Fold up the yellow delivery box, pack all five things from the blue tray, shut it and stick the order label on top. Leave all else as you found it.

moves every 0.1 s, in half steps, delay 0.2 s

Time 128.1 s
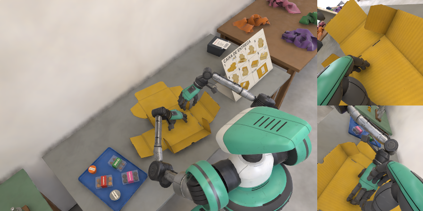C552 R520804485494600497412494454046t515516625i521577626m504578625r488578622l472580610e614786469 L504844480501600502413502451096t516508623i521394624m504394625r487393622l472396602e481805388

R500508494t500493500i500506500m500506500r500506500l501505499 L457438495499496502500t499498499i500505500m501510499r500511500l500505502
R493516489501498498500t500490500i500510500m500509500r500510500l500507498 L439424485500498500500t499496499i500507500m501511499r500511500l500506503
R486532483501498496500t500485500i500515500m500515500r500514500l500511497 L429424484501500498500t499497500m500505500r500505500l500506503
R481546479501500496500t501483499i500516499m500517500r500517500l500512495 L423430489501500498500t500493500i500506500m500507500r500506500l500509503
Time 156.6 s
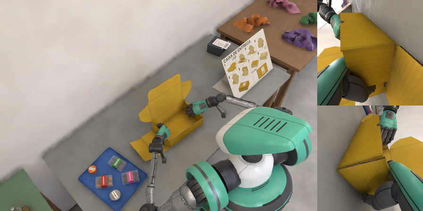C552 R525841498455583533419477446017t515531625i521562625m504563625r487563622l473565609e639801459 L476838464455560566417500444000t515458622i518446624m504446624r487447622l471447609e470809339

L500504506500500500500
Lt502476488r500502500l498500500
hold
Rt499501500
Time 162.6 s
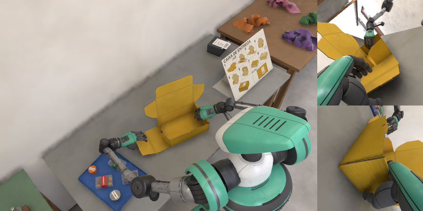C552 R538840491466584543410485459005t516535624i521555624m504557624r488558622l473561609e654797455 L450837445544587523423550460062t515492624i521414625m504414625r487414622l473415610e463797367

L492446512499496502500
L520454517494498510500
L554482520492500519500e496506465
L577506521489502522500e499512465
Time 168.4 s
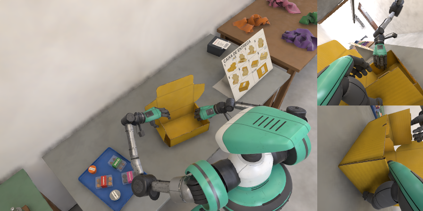C552 R538841491466583544410485459005t516535624i521554624m504557624r488558622l473562609e654796455 L481807460541589521421546460064t516493625i521413625m504413625r487412622l473412610e463797368

L395512445503494490500m500499500
L401522450502492491500t500502500i500499500m500499500r500498500l500497499
L411532456504492493500i500498500m500499500l500498499
L430548465504492495500
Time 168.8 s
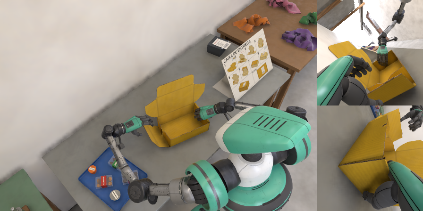C552 R538841491466583544410485459005t516535624i521555624m504557624r488558622l473562609e654797455 L458808448549583527427556460069t515496624i521411625m504411625r487411622l473409609e460794362

L451562474503492497500
L470574483500492497500
L482574490498492499500
L493548496
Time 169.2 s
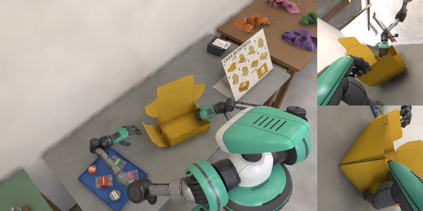C552 R538841491466583544410485459005t516535624i521555624m504557624r488558622l473562609e654797455 L443817441551580533432560457072t515497624i521409625m504410625r487409622l473410609e460794361

L498518499
hold
hold
R501514498503500500500 L525492511501500498500t500501500i500499500m500498500r500499500l499496499e500508482
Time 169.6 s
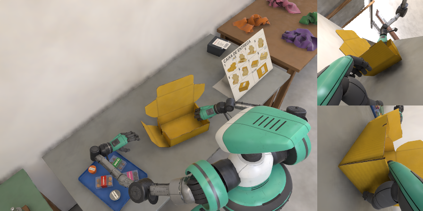C552 R538841491466583544410485459005t516535624i521555624m504557624r488558622l473562609e654797455 L441828439550580534434561455072t515497624i521409625m504410625r487409622l473411609e461796362

R501514498503500497500 L550484521503502497500t500502500i500498500m500497500r500498500l499495498e505518470
R501514498503498497500 L560480525503502497500t500502500r500498500l499495498e508520472
R503512500504498498500 L559480524504502495500t500502500i500498500r500498500
R503512500504500498500 L557480525506504492500t500503500i500497500m500497500r500497500l499495498
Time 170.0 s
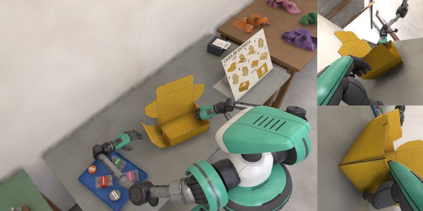C552 R538841491467583544410486459005t516535624i521554624m504557624r488558622l473562609e654797455 L445827440551579534435561455073t515497624i521409625m504409625r487408622l473410609e461798359

R501514498504500498500 L558482528506506490500
L555486531508510488500t500505500i500496500m500495500r500495500l499493497
R503512500 L554490533508510488500t500502500i499498500m501498500r500498500l500496498
L555496534505510488500t500505500i499494500m501495500r500495500l500494497
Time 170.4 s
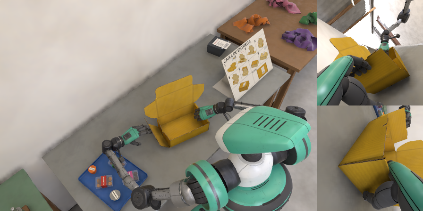C552 R538841491469584545410489459005t516535624i521555624m504557624r488558622l473562609e653797455 L459822447556575535437566460080t515501624i521405625m503405625r487405622l473407608e464802357

L557502532505510491500t500502500m500498500r500498500l500496498
Rt501516494m500497498r500498499l499499500 L555508531504508495500t500502500m500498500r500498500
L552510528500504500500t500498500i500501500m500501500r500501500l499498499e509508511
L549512526498500506500t500495501i500503501
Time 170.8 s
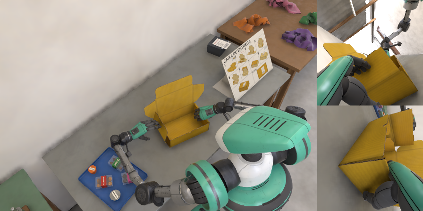C552 R538841491469584545410489459005t516536624i521555624m504557624r488558622l473562609e653797456 L472820454564569534439573468090t515506624i521400626m504401625r487400622l473403606e467805363

L545514525495500509500t500489502i500506501m500503500r500503500l499501500
L540514524494500513500t500484501i500508501m500504500
L533512520494498519500t500489501i500506501r500505500l500501501
L522512514495496525500t500490500i500505500m500503500
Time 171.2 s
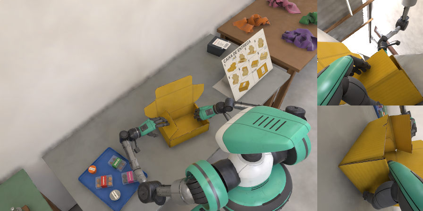C552 R538841490469584545410489459005t516536624i521555624m504557624r487558622l472561609e653797456 L482823459563571532436570468084t515501625i520402626m504403625r487401622l473404606e470807365

L513512509494494529500t500496500m500504500r500505500l500501501
L511512509494494532500t500494499i500504500m500504500
L508512509494494532500i500503500m500503500r500504500l500503501
L508512509495494530500t500502499i500501499r500504500l500503501
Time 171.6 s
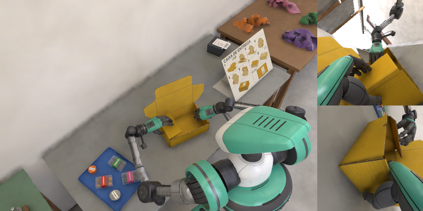C552 R538841490469584545410489459005t516535624i521555624m504557624r487558622l472561609e653797456 L487826462549582529426557464065t515488626i521409627m504407625r487407622l473405607e469807364

L504512508498494527500t500502499i500502499m500503500r500506500l499504501
L502514507501494524500t500500499i500503499m500504500r500506500l499504500
L502514504502496523500t500498500i500505500m500505500r500505500l499503500
L500514503503496521500t500496500i500505500m500505500r500505500l499501499
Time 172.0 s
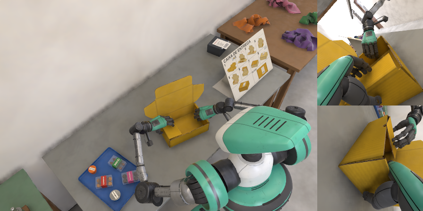C552 R538841491469584545410489459005t516535624i521555624m504557623r487558622l472561609e653797456 L488828463530591528418540459062t515488625i521411626m504409625r487411622l473411609e466804363

L497514503502496520500t500496500i500505500m500505500r500505500l499501498
L497514503502496520500t500496500i500505500r500504500l499500498
L497512503504496520500t500496499i500506500m500504500r500504500l499502498
L497512503505498515500t500495499i500506500m500504500r500504500l500502499
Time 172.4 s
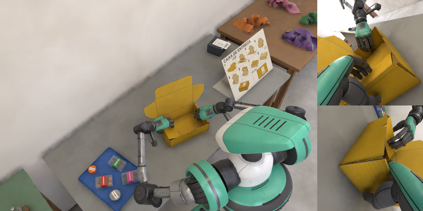C552 R538841491469584545410489459005t516535624i521555624m504557623r487558622l472561609e653797456 L487831464514594530414526457055t515485625i521414626m504415625r487418622l473419611e465803361

L496510502507498511500i500505500m500504500r500504500l500503500
L496508502508498506500t500495500i500505500m500504500r500504500l500503500
L496508502508498506500t500495500r500503500l500503500
L496510502508498509500i500505500m500503500r500503500l500503500
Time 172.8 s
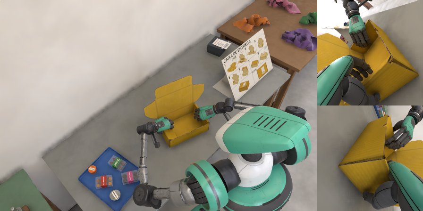C552 R538841491469584545410489459005t516535624i521555624m504557623r487558622l472561609e653797456 L486834465500594534412516456046t516481624i521420625m504421625r487423622l473422609e465803359

L494510500508498509500t500495499i500505499m500503499r500503500l500503500
L494510500509498508500i500506499r500503500l500503500
L493510502510498506500t500496500m500503500r500503500l500503500
Rt502516494i499493497m500498499l500499500 L490510502514498502500
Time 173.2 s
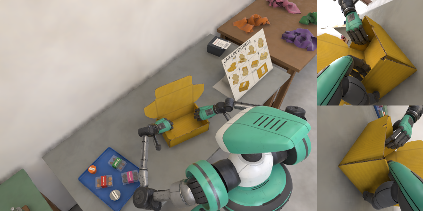C552 R538841491469584545410489459005t516535624i521555624m504557623r487558622l472561609e653797456 L485835465494592540412514455038t516477624i521422625m505424625r487427622l472425609e465804355

L490512499518498497500t500498500i499505500e503506469
L488514498521498494500t500497500i499506500m500503500r500502500l500502500e504508467
L490514499521498494500t500496499i500506500r500502500l500502500
L492518501513496498500t500495499i500507499m500504499r500502499l500502500
